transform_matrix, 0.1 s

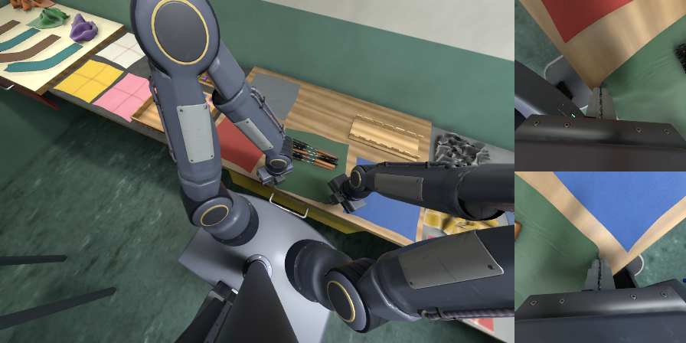R 298 -132 840, 0 0 -100, -58 -81 0, 2. L 255 97 843, 0 0 -100, 82 -57 -1, 2. Base. Head 30 66. Camera 24 29 1464, 35 20 -91, 50 -87 0
right matrix: 0.813 -0.582 -0.005 0.298 -0.582 -0.813 0.000 -0.132 -0.004 0.003 -1.000 0.840; gripper: 0.002
left matrix: 0.570 0.822 -0.003 0.255 0.822 -0.570 0.004 0.097 0.002 -0.005 -1.000 0.843; gripper: 0.002
base: 0.000 0.000 0.000
head: 0.519 1.154

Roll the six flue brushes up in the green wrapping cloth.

right matrix: 0.819 -0.574 -0.005 0.296 -0.574 -0.819 0.000 -0.133 -0.004 0.003 -1.000 0.839; gripper: 0.003
left matrix: 0.573 0.820 -0.003 0.254 0.820 -0.573 0.004 0.097 0.001 -0.005 -1.000 0.840; gripper: 0.003
